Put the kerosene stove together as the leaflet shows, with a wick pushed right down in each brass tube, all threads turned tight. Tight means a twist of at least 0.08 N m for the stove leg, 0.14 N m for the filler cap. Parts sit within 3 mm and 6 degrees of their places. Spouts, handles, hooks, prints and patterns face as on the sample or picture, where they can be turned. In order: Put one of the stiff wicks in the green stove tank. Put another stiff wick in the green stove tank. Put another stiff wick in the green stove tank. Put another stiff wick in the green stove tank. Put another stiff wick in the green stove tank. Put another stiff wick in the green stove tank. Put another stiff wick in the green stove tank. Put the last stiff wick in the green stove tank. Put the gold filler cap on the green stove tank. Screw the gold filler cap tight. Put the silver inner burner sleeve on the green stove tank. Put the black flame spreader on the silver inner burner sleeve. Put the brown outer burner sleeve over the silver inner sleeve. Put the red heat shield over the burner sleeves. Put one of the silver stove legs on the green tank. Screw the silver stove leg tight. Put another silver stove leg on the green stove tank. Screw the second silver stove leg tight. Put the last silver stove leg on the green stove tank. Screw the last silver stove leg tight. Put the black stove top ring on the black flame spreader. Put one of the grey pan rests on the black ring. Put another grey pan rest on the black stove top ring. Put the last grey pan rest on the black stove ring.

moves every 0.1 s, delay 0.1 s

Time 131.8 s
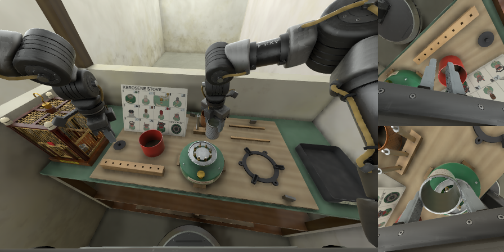C545 R526608345511599510565501424066e570514318 L428599324500600499450501586019e379512291 E500545

R476516468
R486516482
R494513492
R499508498
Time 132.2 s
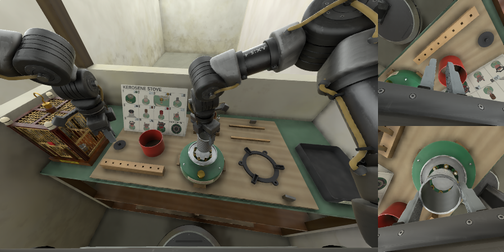C545 R517614334510599509565500424066e564516319 L428599324500600500450501587019e379512291 E500545

hold
hold
R500500499
hold
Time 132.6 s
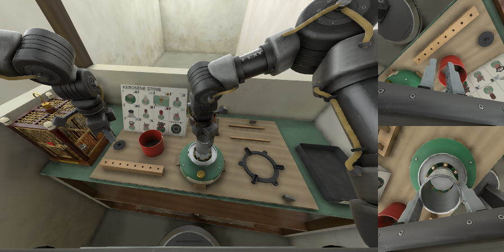C545 R517615334510599509565500424066e564517320 L428599324500600500450501586019e379512291 E500545

R500502500
R500506499501500500500
R500511499
R500515499
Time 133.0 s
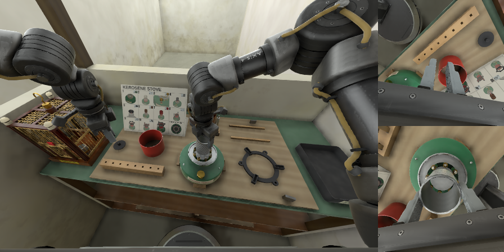C545 R517617334510599510565501424066e563518320 L428599324500600500450501586019e379512291 E500545

R500515500
R500513500
R501511500
R501508500
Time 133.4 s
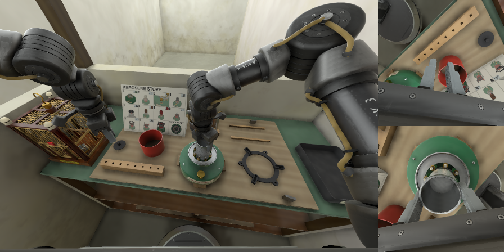C546 R517622334510599510565501424066e563522322 L428599324500600500450501586019e379512291 E500545

R500506500
hold
hold
R500501499500500500513 L497505503500499500512
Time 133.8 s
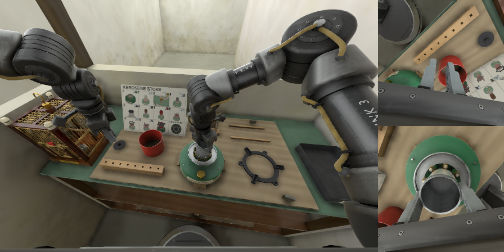C545 R517623334511599510565501424066e562523322 L428599324500600500450500586019e379512291 E500545

R500500499 L494510507500498500500
R500494499 L487521515500496500500
R500486500 L482530523500495500500
R502472500 L475541530500494500500
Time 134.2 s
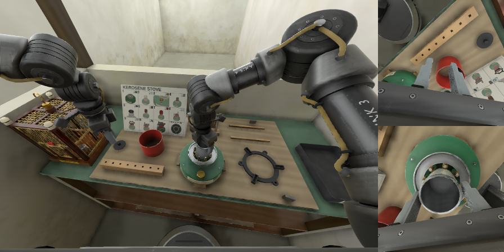C545 R517622334511599510565501424079e563522322 L425604327500600499447501585031e378517293 E500545

R506464499500500501500e513472488 L470547534500493500500
R519465495499500501500 L467552538500491500500
R534474491498500501500 L467553539501491501500
R553483487498500502500 L467554539501491501500e502542517
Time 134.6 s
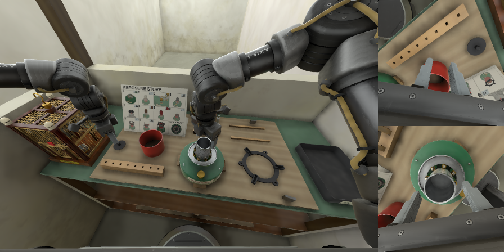C545 R524609332510599509565501424079e572513318 L412625342501600499437502578031e377531300 E500545

R566487485498500503500 L468553539501492501500e503545516
R574490482497500503500 L471548536501492500500e504545514
R576490481496500503500 L473543532501493500500
R575490480e578501462 L478535525501494500500
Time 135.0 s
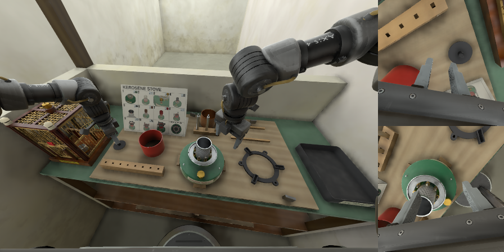C546 R547605327506600506565501424079e601510309 L401642354500600498430501572031e379547305 E500545

R574490481497500502500e574504456 L483528521501495500500
R572490482497500502500e569507452 L488519515
R566492483497500502500e560511452 L493511510501498500500
R554493486498500502500e545512459 L497505504501499501500
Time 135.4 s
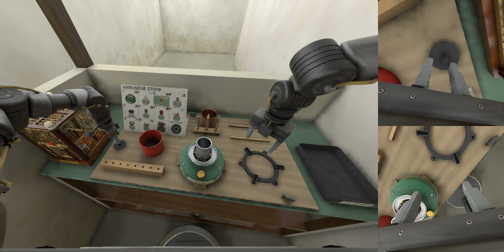C545 R577601320502600502565501424079e628513292 L394652362501600499426501568031e383554309 E500545

R543494489498500501500e534511466
R529495493e521508478
R518498496499500500500e511504487
R508499499e505501494 L499500501
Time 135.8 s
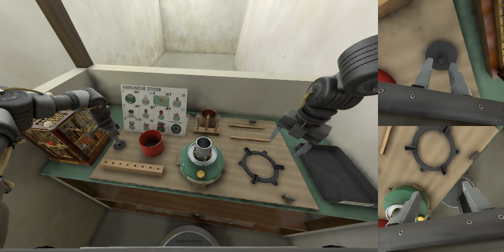C545 R589599317500600501565500424079e638517282 L394653362500600499426500567031e383554310 E500545

Re501500498
hold
hold
L500500500
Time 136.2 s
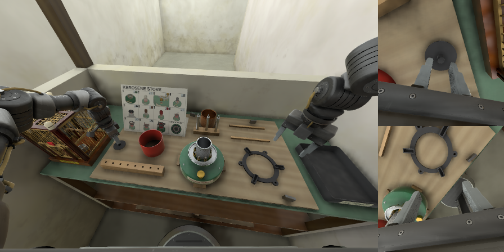C545 R591599317500600500565500424079e639517281 L394653362500600499426500567031e383554309 E500545

L500502500
L500506499
L500512499
L500517499
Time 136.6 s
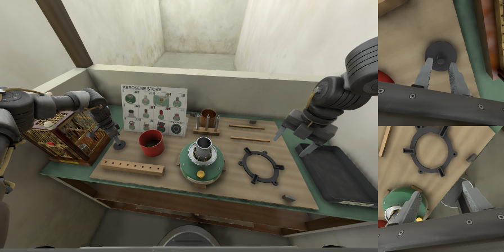C545 R591599317500600500565500424079e639517281 L394655362500600499426500567031e383555310 E500545

L500517500
L500513499
L500507500501500500492
L500503500
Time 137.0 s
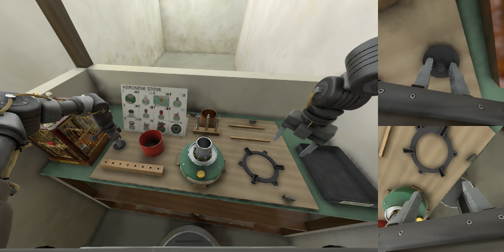C546 R591599317500600500565500424079e639517281 L394660362500600500426500567031e384559310 E500545

hold
L500500499500500500492
hold
L500500500500500500493
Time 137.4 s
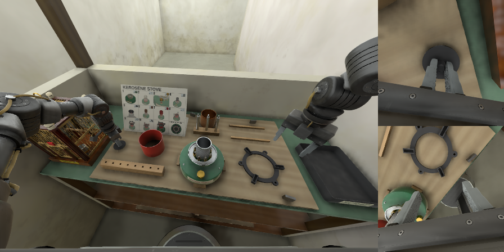C545 R591599317500600500565500424079e639517281 L394660362500600500426500567016e384559310 E500545

hold
hold
L500496500
L500490500
L504479499
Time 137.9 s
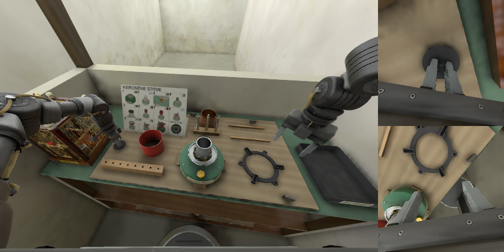C546 R591599317500600500565500424079e639517281 L394659362500600500426500567015e383558310 E500545

L513468497500501499500
L526459494500502500500
L540455490499503500500
R501500499 L551455487499503500500
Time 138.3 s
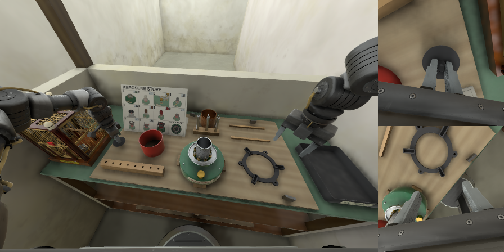C545 R591599317500600500565500424079e639517281 L401647361500600501427500568015e382549309 E500545

L558456486499503500500
L562460485500504500500
L566467484500504500500e527477512
L569473483499504499500e536472514
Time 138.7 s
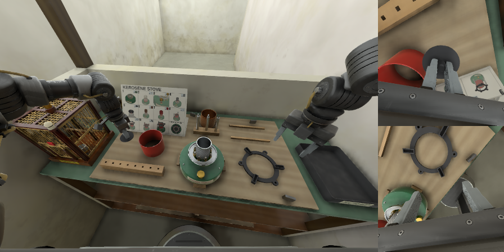C545 R591599317500600500565500424079e639517281 L422631356500600501430499572015e388540311 E500545

L571477483499504499500e542473515
L571478483499505500500
L571479483500505500500
L571479483500505500500e552476510
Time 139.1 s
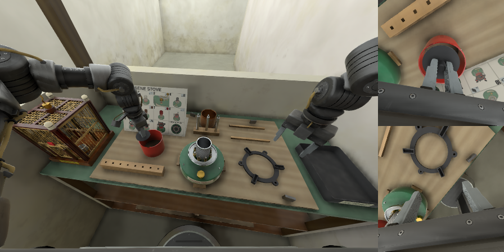C545 R591599317500600500565500424079e639517281 L453621349500600500435500576015e405532317 E500545

L570480482500504499500e555475507
L570479482500504499500e557478505
L571479482500504499500e556486503
L571479483500505500500
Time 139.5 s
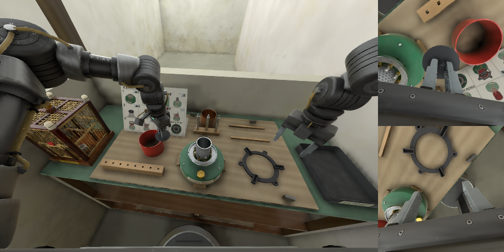C545 R591599317500600500565500424079e639517281 L476615343500600500439500579015e427524320 E500545

L569482484500504500500
L566484484500504500500
L560488485500504499500
L550493487
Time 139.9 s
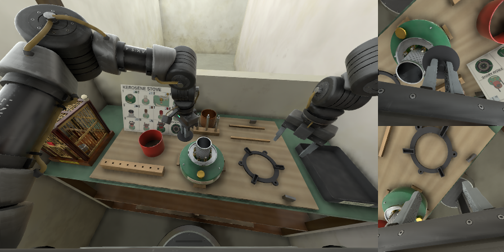C545 R591599317500600500565500424079e639517281 L503608338500600500443500582015e449521318 E500545

L539501491500502499500
L525508494500502500500e526504496
L512511497
L504509499
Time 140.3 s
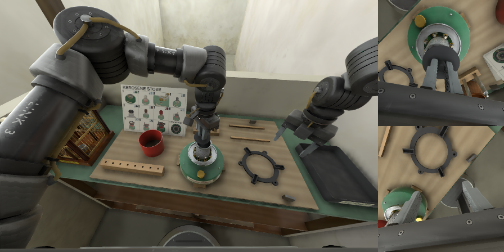C545 R591599317500600500565500424079e639517281 L517609334500600500446500584015e460522317 E500545

L500505500
hold
hold
hold
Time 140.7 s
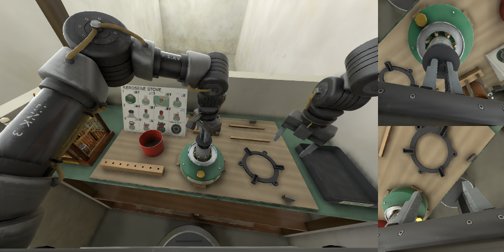C545 R591599317500600500565500424079e639517281 L517611334500600500446500584015e460523317 E500545

L501503499
L501506499
L501509499
L500509500
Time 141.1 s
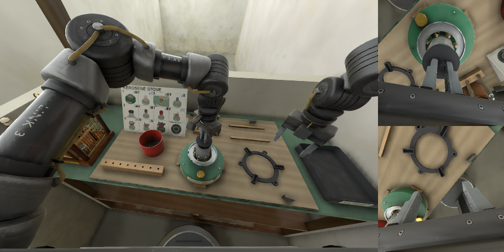C545 R591599317500600500565500424079e639517281 L517613334500600500446500584015e461525318 E500545

L500509500
L499507500
L499504500
hold
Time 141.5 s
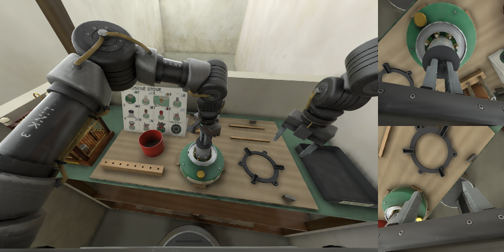C545 R591599317500600500565500424079e639517281 L517615334500600500446500584015e461527318 E500545

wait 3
L499501500
hold
hold
L499501500500500500515
hold
hold
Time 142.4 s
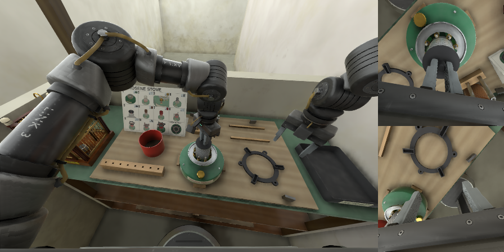C545 R591599317500600500565500424079e639517281 L517616334500600500446500584028e460527319 E500545

hold
L500497500
L500493500
L500486500
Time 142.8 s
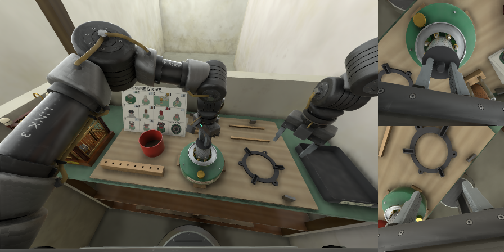C545 R591599317500600500565500424079e639517281 L517615334500600500446500584030e460526318 E500545

L500480500
L500479499
L500483499
L500490500
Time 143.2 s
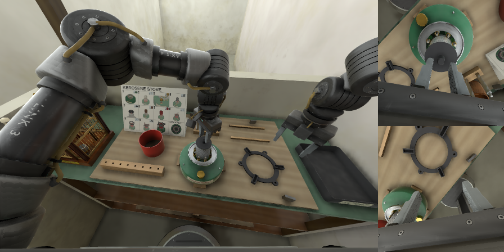C545 R591599317500600500565500424079e639517281 L517608334500600500446500584030e460522317 E500545

hold
hold
hold
hold
B500500497
